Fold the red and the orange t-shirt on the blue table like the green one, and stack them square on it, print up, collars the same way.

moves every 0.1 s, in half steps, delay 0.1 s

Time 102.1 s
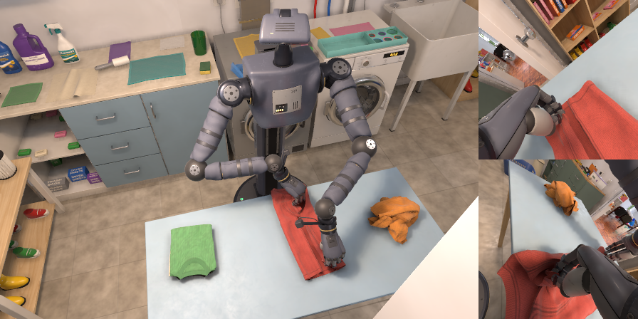C548 R545798454500600500589500454000t517546622i522559626m504555625r487551622l472552610e442750460 L565799382503600500479500598000t514448620i521441626m505449623r487450622l473448609e609739469

R507502502 L502502501
R511506503 L504504501500500502500
R514508505 L506506500499500504500e509498502
R511506503 L506506500
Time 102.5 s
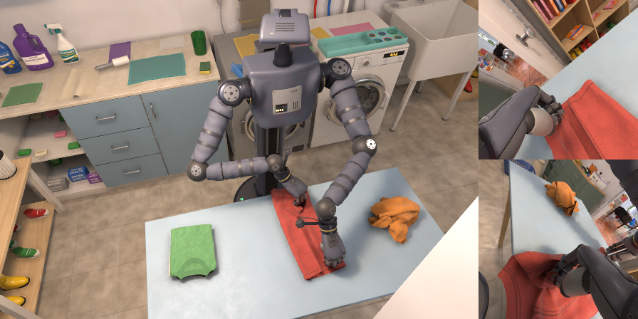C548 R547799454500600500589500454000t517546622i522559626m504555625r487551622l472552610e444752460 L566800382502600500479500598000t514448620i521441626m505449623r487450622l473448609e610739469

R511504503 L504504501499500502500
R507504504 L503504503
R505504503 L502502501
hold
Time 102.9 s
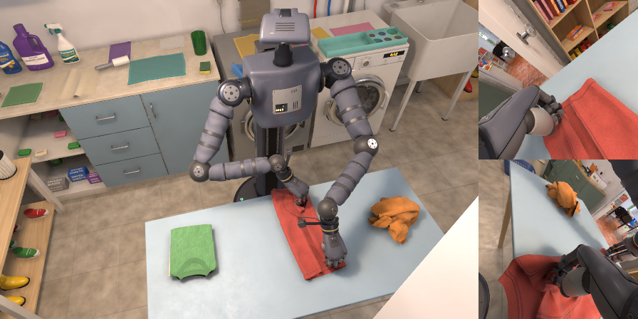C548 R548800455500600500589500454000t517546622i522559626m504555625r487551622l472552610e446753460 L567801383501600500478500598000t514448620i521441626m505449623r487450622l473448609e611739470

R500502502t501515493i498483494m501494497r500501500l500501500 Lt503491496i499516494m500502499r500499500l499499500
R499500502t499501499i499492497m500500499r500505500l500505500 L500500498t501505502i499507497m500497501r500494500l500495500
R497500503t498491502i499498498m500503500r501507500l500507500 Lt500515505i499501499m500493502r501493500l500493500
R495500503t498488503i500500499m500505501r501508500l500507500 L499500496500500502500t500518505i498500499m500493502r500492500l500493500
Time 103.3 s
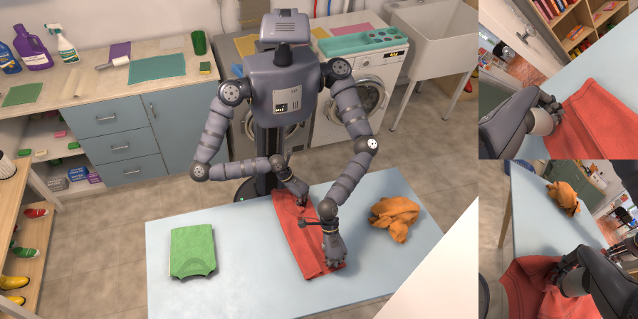C548 R548800455500600500589500454000t517544622i521559626m504556625r487553622l472555610e446753460 L567801382501600500479500598000t515449620i522441626m504448624r487447621l473445609e611739470

R493500504t498486502i500504499m500507500r501510499l500508500 L500500494t501524505i499497499m500491502r500492500l500492500
R492500502i500505500m500505500r500506500 L500500494t500512502i500498500m500496501r500495500l500495500
R492500502t500493500i500506500m500505500r499506500l500507500 Lt500507500i500494500m500493500r500493500l500493500
R492498502t501497500 L499500496t500501500i500497500m500496500r500496500l500496500
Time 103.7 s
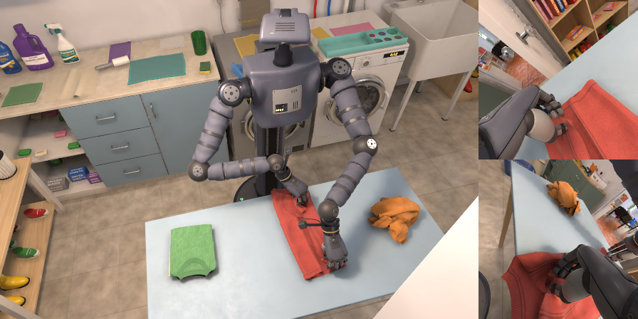C548 R547800456500600500589500454017t514530624i521562625m504562625r488563621l472564610e445753460 L567801381500600500479500598016t515470625i521439625m504440626r487439621l473437609e610739469

R492498500t501497500i500504500m500504500r500504500l500505500 L501500496t500503500i500494500m500494500r500494500l500494500
R489498499t500497500i500504500m500504500r500504500l500504500 L501498496t500502500i500497500m500497500r500497500l500497500
R489496499 L501496498500502500500t500503500i500496500m500496500r500497500l500496500
R489494499t500497500i500503500m500503500r500502500l500502500 L504492499t500503500r500498500
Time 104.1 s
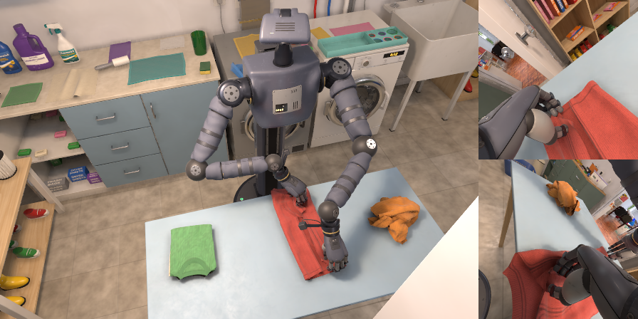C548 R545799456500600500589500454026t515526624i521567625m504567625r487568622l472570610e443752461 L567801380500600500479500598024t515473625i521433625m504433625r487433621l473431609e609739469

R487488497500502500500e488486495 L508488500500504500500i500497500m500497500r500498500l500498500
R484482496500504500500t500498500i500502500m500502500r500502500l500502500 L511482501500506500500t500503500r500497500l500498500
R483476496500504500500 L513476501500508500500m500498500r500498500
R483472496500506500500t500498500m500501500 L513472503500510500500i500499500r500498500l500498500
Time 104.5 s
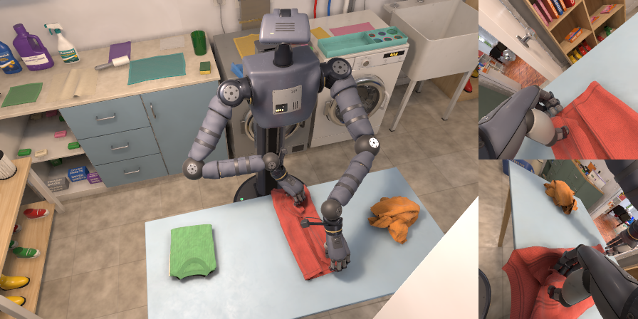C548 R542796455500600500588500452031t515524624i521570625m504570625r487570622l472572610e440749460 L568798380500600500482500598031t515476625i521430625m504430625r487430622l473428610e612738469

R480470495500506500500m500501500r500501500 L517468502500512500500i500499500
R480468495500506500500 L519466503500512500500
R480466493500506500500 L521464503500512500500
R480468495500506502500 L517464504500512500500
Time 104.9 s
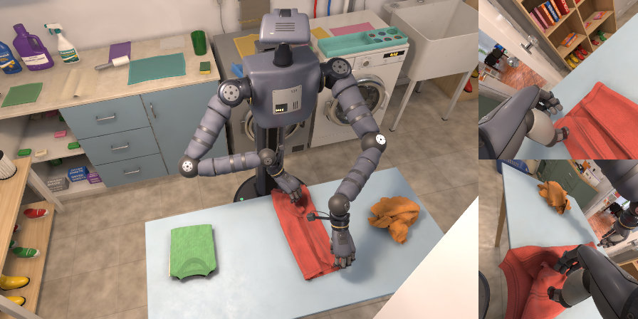C548 R537790454500600500586500448033t515522624i521571625m504571625r487572622l472573610e436746460 L572791381500600500491500600033t515477625i521429625m504429625r487428622l472426610e618735470

R487478497500504500500 L511476503500508500500
L504492501500504500500
hold
hold
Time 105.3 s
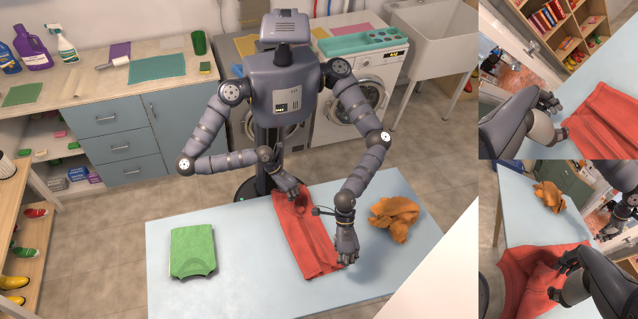C548 R535786453500600500584500446033t515522624i521571625m504571625r487572622l472573610e433743460 L574787381500600500496500600033t515477625i521429625m504429625r487428622l472426610e622733471

hold
hold
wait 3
R525500500500492500500t500502500m500499500r500497500l501498500
R548500500500486500500t501509499i500497500m500498500r500494500l501495500
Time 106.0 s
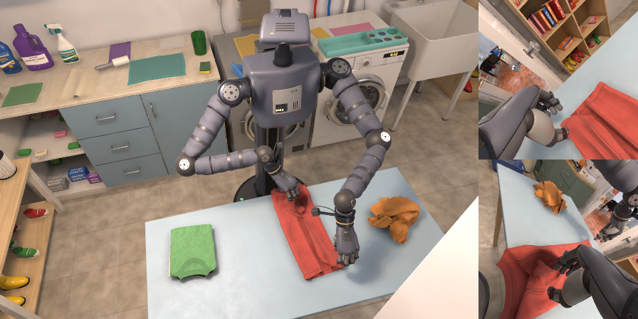C548 R535786453500600500584500446033t515522624i521571625m504571625r487572622l472573610e434744460 L574787381500600500496500600033t515477625i521429625m504429625r487428622l472426610e622733471

R555502498500484500500t500505500i500496500m500495500 L500500500
R551504497500484500500t500504500m500495500r500495500l500495500
R545504499500484500500t500502500i500496500m500495500r500496500l500496500
R541504500500486500500t500503500i500496500m500495500r500495500l500495500
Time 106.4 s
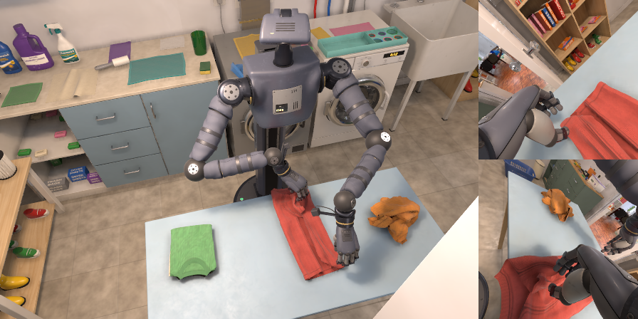C548 R546787453500600500590500456024t515528624i521567625m504567625r487566622l473568610e443746455 L574787381500600500496500600033t515477625i521429625m504429625r487428622l472426610e621733471

R535506499500486500500t500503500i500496500m500495500r500497500e532498481
R531508498500488500500t500503500i500496500m500496500r500497500l500497500e525496485 Le501492498
R522508497500490500500t500503500i500496500m500497500
R516510498500490498500i500499500r500498500l500498500
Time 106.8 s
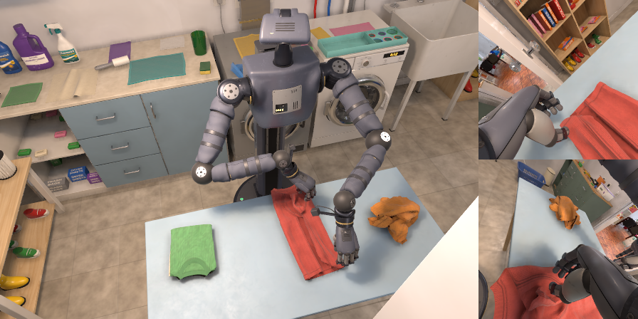C548 R553788453500600500594500465015t515532624i521562625m504561625r487561622l473563610e451746452 L574787381500600500496500600033t515477625i521429625m504429625r487428622l472426610e622733471

R510516498499490496500t501510497i500495498m500496498
R506524499499492496500t499500500i500500501m500499500r500499500
R503532497499492494500t500503499i500498500m500499500
R501534498498494492500t499497502i500500501
